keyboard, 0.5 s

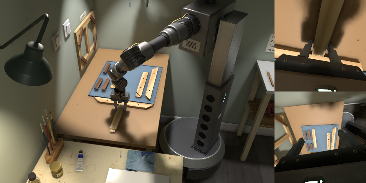R 14 711 1897, 0 100 0, 100 0 -2, 110. L -99 1149 1285, 0 100 0, -98 0 19, 50. Base. Camera 1163, 0 62 79, 100 -1 0

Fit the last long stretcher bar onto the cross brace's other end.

L> r14 w1
